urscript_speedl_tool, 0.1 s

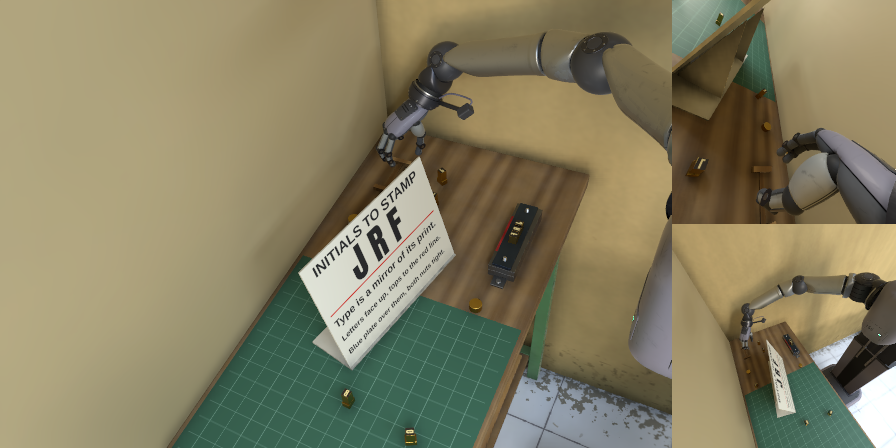R 10 924 992, 0 100 0, -95 0 -32, 44, tips 12 11 105, 20 68 105, 6 68 105, -8 34 55. Base. Camera 1023, -10 74 66, 99 13 0

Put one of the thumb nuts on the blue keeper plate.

speedl(in_tool([0.002, 0.008, 0.000, 0.00, 0.00, 0.00]), a=5)
rq_move(114)
set_thumb([0.000, 0.000, 0.000])
set_index([0.000, 0.000, 0.000])
set_middle([0.000, 0.000, 0.000])
set_ring([0.000, 0.000, 0.000])
set_base([-0.022, -0.036, 0.09])
